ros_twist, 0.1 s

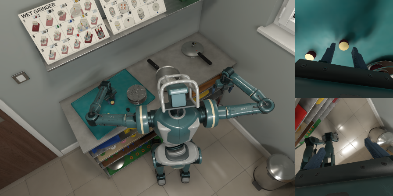R 275 -367 194, 0 0 -100, 0 -100 0, 110. L 387 471 48, -1 0 -100, 67 -74 -1, 46. Base. Camera -614 140 1498, 57 2 -82, -7 -100 -7

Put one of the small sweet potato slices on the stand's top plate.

right_twist: {linear: {x: 0.000, y: 0.000, z: 0.000}, angular: {x: 0.00, y: 0.00, z: 0.00}}
right_gripper: {position: 0.110}
left_twist: {linear: {x: 0.000, y: 0.000, z: -0.042}, angular: {x: 0.00, y: 0.00, z: 0.00}}
left_gripper: {position: 0.046}
cmd_vel: {linear: {x: 0.000, y: 0.000}, angular: {z: 0.00}}
